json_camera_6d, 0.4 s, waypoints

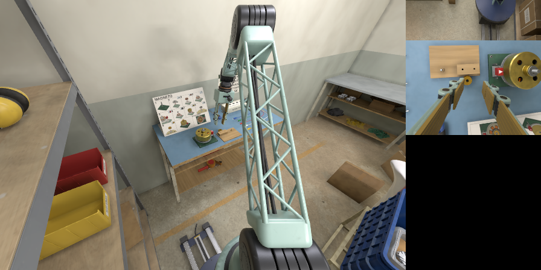R 129 -104 1134, -8 84 53, -94 11 -32, 50. Base. Camera 744, 0 -77 -64
{"arm": {"position": [0.129, -0.104, 1.134], "rotation": [0.330, 0.525, -0.784, -0.940, 0.110, -0.322], "gripper": 0.050}, "base": [0.000, 0.000, 0.000]}

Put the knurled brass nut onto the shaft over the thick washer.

{"arm": {"position": [0.138, -0.061, 1.176], "rotation": [0.492, 0.409, -0.768, -0.866, 0.315, -0.388], "gripper": 0.050}, "base": [0.000, 0.000, 0.000]}
